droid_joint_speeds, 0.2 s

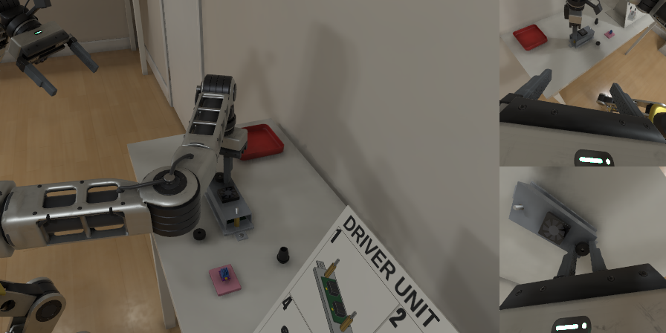R joints 88 38 -79 77 -93 99 -167, 533 -226 862, 0 1 -100, -43 90 1, 24. L joints 72 43 -33 126 -83 83 5, 371 65 1048, 27 -73 -63, -95 -31 -5, 110. Torso joints 279. Camera 35 -808 1450, 57 56 -59, 71 -70 2

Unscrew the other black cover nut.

[0.00, -0.02, 0.00, 0.01, -0.04, 0.00, 0.48, 0.68, 0.00, 0.00, 0.00, 0.00, 0.00, 0.00, 0.00, 0.00, 0.000]
